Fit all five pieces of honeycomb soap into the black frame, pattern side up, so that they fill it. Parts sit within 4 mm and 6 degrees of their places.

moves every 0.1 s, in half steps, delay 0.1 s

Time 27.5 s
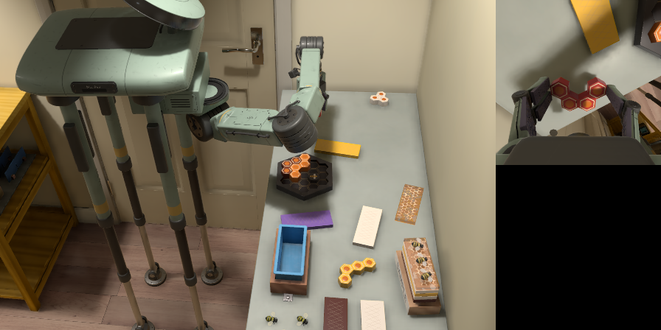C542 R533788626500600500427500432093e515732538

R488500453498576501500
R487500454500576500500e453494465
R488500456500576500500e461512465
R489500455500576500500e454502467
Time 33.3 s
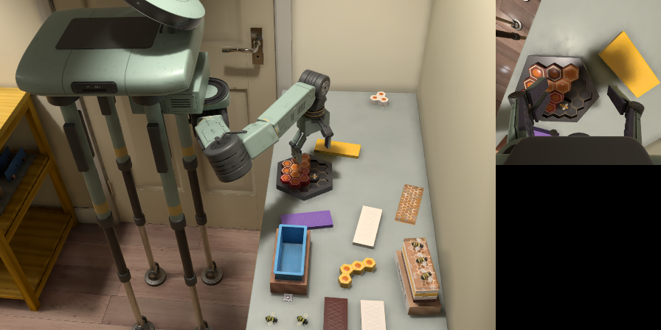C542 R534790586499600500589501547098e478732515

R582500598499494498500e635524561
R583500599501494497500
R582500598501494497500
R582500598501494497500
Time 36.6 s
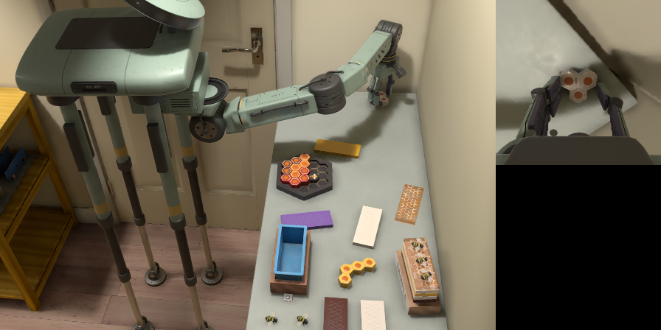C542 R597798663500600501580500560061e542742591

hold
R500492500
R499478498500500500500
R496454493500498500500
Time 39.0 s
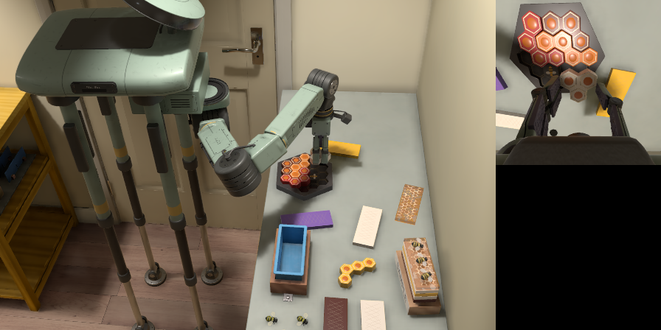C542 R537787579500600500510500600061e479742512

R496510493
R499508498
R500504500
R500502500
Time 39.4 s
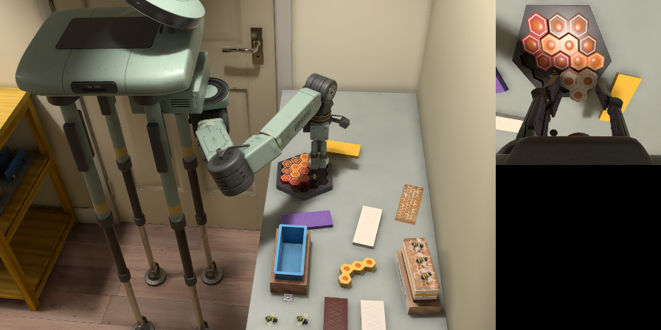C542 R535789577500600501508499600061e475741511

hold
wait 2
R500500500
R500504500
R500508500
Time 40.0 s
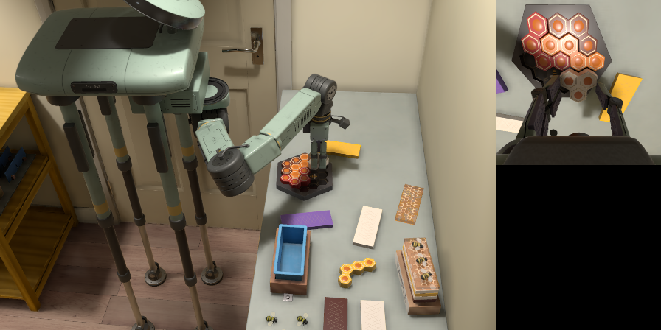C542 R536789577500600501508499600061e475741511

R500508500
R500510500
R500510500497500499500
R500510500
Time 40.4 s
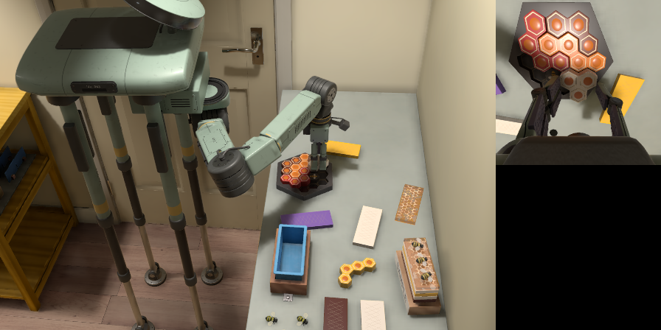C542 R536791577500600501508499600061e475742511

R500510500
R500510500
R500510500
R500510500
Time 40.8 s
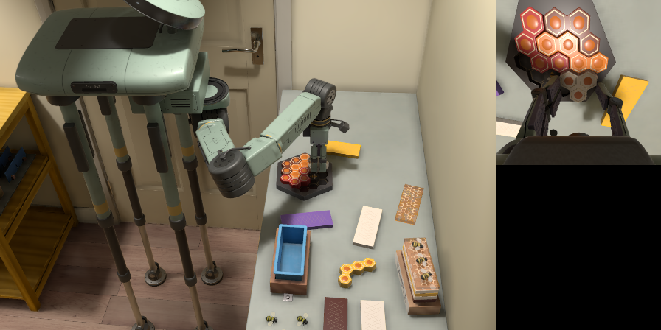C542 R536794577500600500508500600061e475742511

R500510500
R500508500
hold
hold
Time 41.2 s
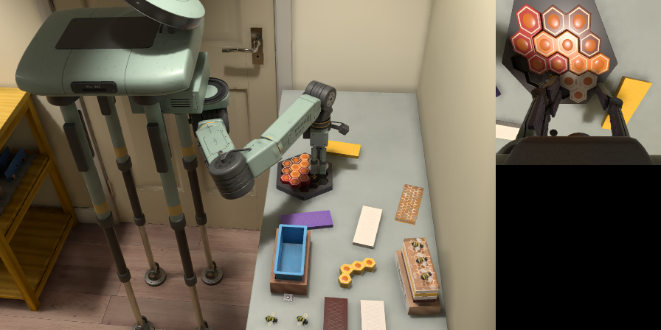C542 R536795577500600500508500600061e475743511

R500502500500500500510
R500500500500500500505
R500492500
R501482497
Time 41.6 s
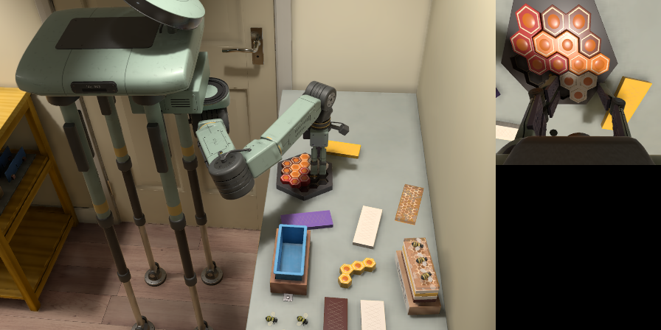C542 R536795577500600500508500600066e475743511

R502472487500506500500
R502468468500516500500
R506478436500532500500
R510492403500546500487
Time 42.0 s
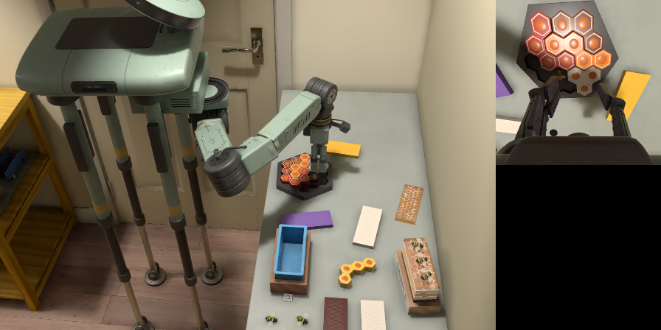C542 R536790573500600500516500599066e473741511

R511500382500558500500
R510500373500562500479
R511500367500564500500
R511500367498564501500e460502499
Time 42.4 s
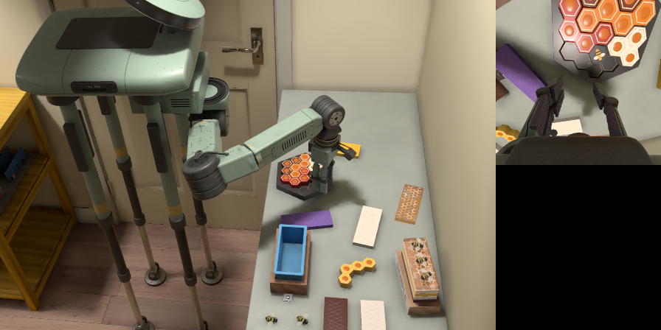C542 R538789548500600501555499584048e459741509

R513500366498566501500e471504499
R513500366497566499500
R512500369497566499500
R511500367497566499500
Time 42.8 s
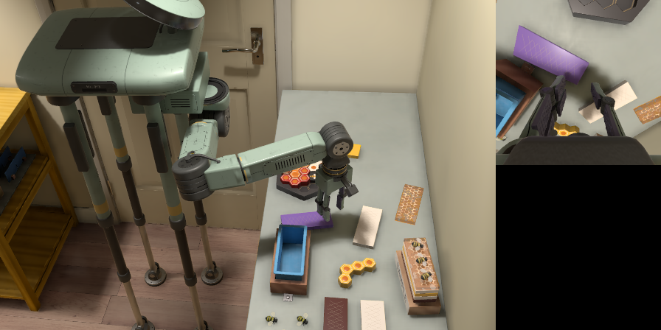C542 R541789520500600501587500549044e452742509

R512500365497566499500
R513502371498562501500
R514500375498562501500
R512502388497556499500
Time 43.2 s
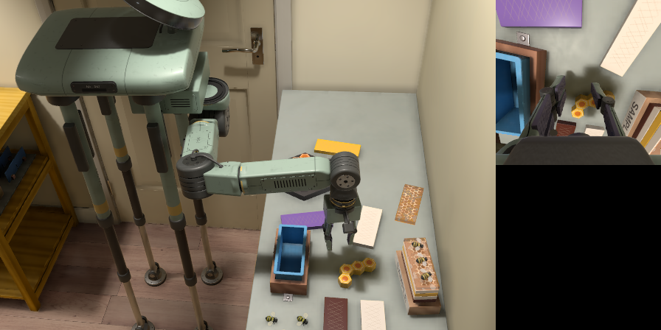C542 R543789492499600501600501504044e455741509

R509506418497540499500
R508512451497524499500
R505512478497512499500
R503512493
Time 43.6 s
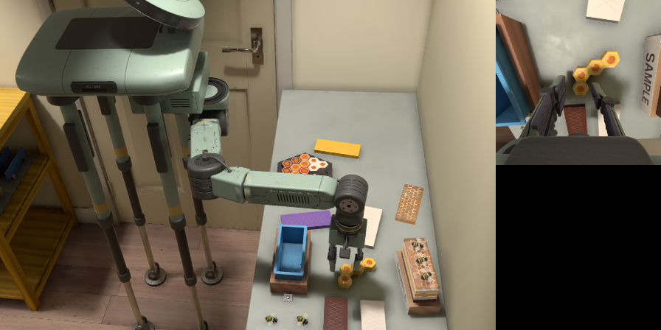C542 R544791476500600501597501477044e461742509

hold
R501504502
R501502502
hold
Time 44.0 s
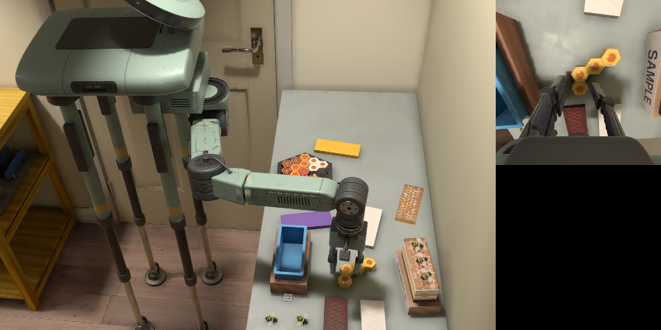C542 R544792476500600500597500477045e461742509

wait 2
R503502501
R503506501
R503514501
R501520502
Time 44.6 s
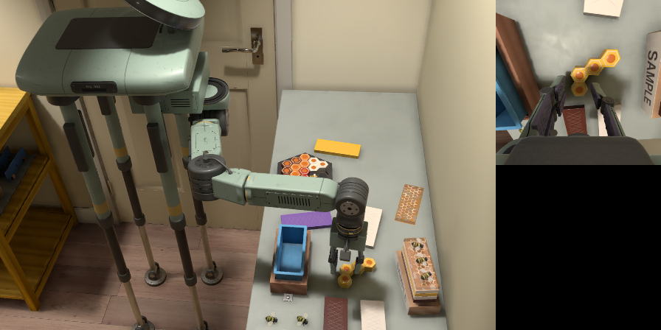C542 R545793476500600500597500477044e461743509

R500522500
R500520500500500500483
R500516500
R500510500
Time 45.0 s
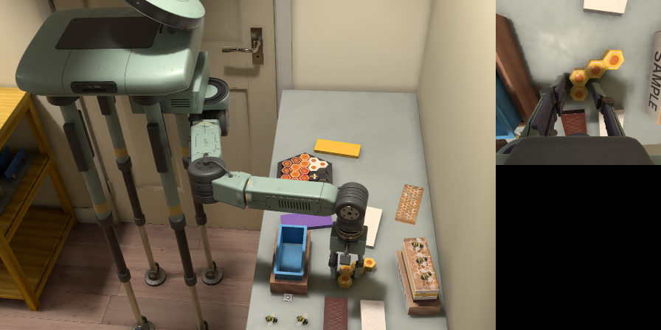C542 R545797476500600500597500477043e461745508

hold
R500502500500500500493
hold
hold
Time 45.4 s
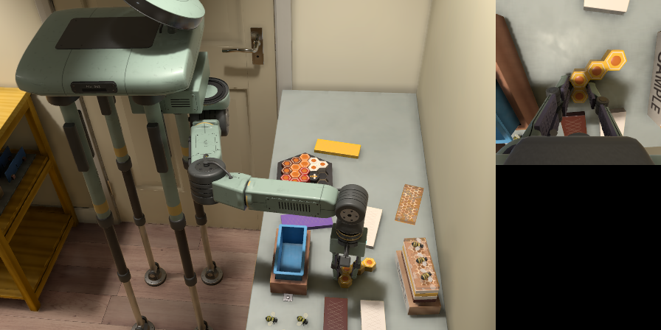C542 R545798476500600500597500477031e461745508

hold
R500490500
R498478501
R499454505499494498500
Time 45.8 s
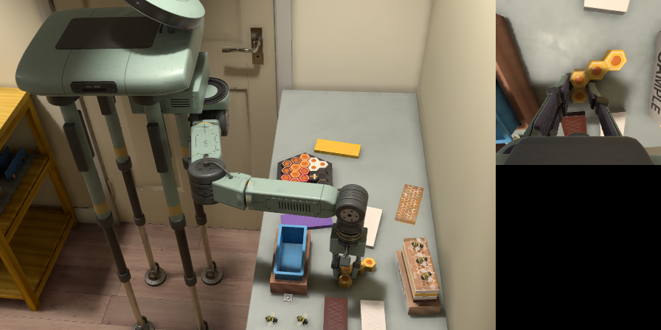C542 R545798476500600500597500477030e461745508

R498440513500486500500
R498448532500468500500
R498472550500448500500
R496488563500432500500
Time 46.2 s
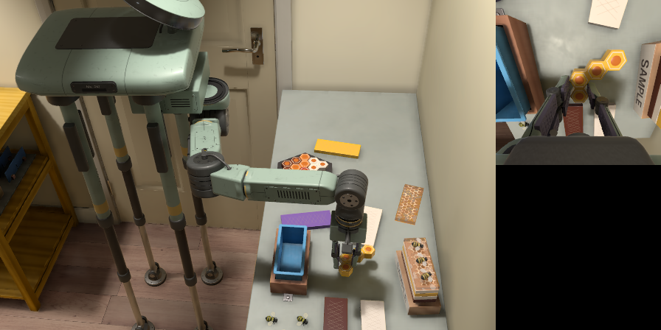C542 R544788479500600500599500488030e460740509

R494496571503424501500e479510496
R494500576503420501500e481516495
R495500578502418499500
R494500576500420500500
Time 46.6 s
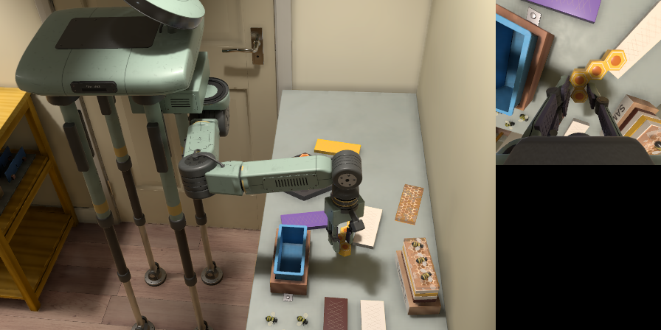C542 R544786494500600500591500541030e456741509

R495500578501418502500
R496500575501420502500
R496500575503420501500e495488503
R494500576503418501500e496482505
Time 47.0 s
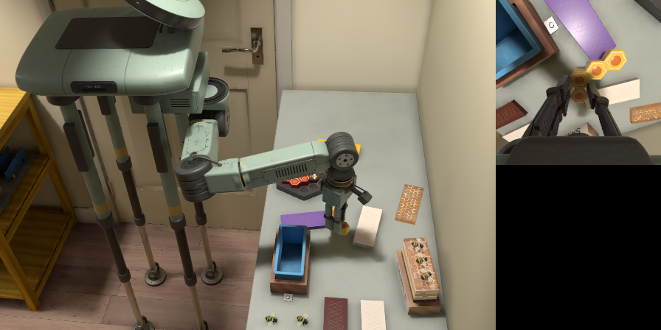C542 R543786508500600499559500581030e454743508

R494498576500418500500
R494500576500418500500
R494500576503418501500
R494500576503420501500e516504500
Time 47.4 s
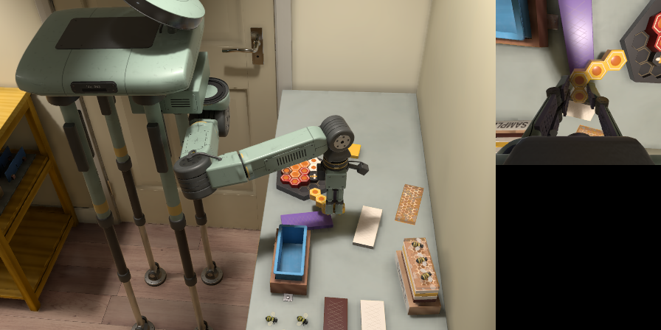C542 R541786526500600499496501600030e454741509

R494500576500420500500e515484505
R496498575500420500500e518488503
R496498575501420502500
R494500576501420502500
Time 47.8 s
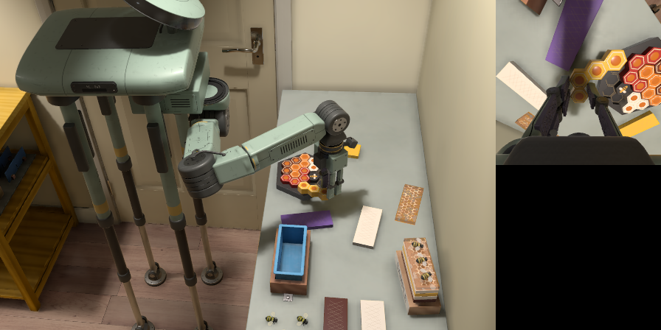C542 R540786542501600499440501580030e457740509

R493500574500422500500
R496500570502426499500e527486507
R496502563503432501500e527480510
R496506547501448502500
